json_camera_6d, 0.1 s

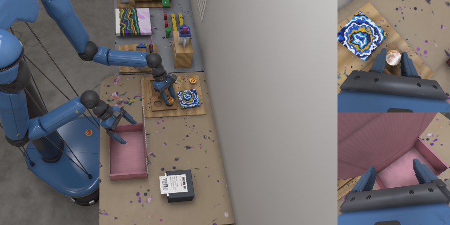R -178 83 1349, 60 60 53, -37 79 -49, 94. L 6 -67 1566, 34 78 52, -72 57 -40, 38. Base. Camera 1372, 7 -51 -86
{"right": {"position": [-0.178, 0.083, 1.349], "rotation": [0.712, -0.100, -0.695, -0.368, 0.790, -0.490], "gripper": 0.094}, "left": {"position": [0.006, -0.067, 1.566], "rotation": [0.610, 0.238, -0.756, -0.716, 0.575, -0.397], "gripper": 0.038}, "base": [0.000, 0.000, 0.000]}

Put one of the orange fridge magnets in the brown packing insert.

{"right": {"position": [-0.178, 0.083, 1.349], "rotation": [0.712, -0.100, -0.695, -0.368, 0.790, -0.490], "gripper": 0.094}, "left": {"position": [0.005, -0.065, 1.569], "rotation": [0.610, 0.238, -0.756, -0.715, 0.575, -0.397], "gripper": 0.032}, "base": [0.000, 0.000, 0.000]}
